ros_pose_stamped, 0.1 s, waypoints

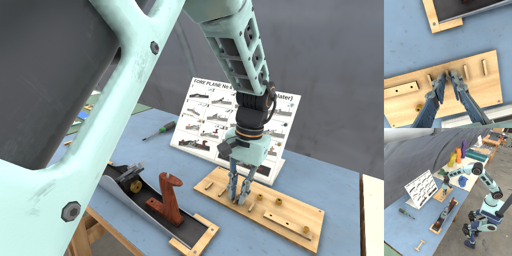R 579 98 34, -1 1 -100, 1 100 1, 18. Base. Camera 136 -51 423, 75 53 -41, 59 -81 4
pose: {position: {x: 0.5795, y: 0.0979, z: 0.0335}, orientation: {x: -0.003, y: -1.000, z: -0.005, w: 0.003}}
gripper: {position: 0.0178}
base: {forward: 0.0000, left: 0.0000, turn_left: 0.000}

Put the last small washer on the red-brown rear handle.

pose: {position: {x: 0.5795, y: 0.0980, z: 0.0326}, orientation: {x: -0.003, y: -1.000, z: -0.003, w: 0.004}}
base: {forward: -0.0002, left: -0.0005, turn_left: 0.000}
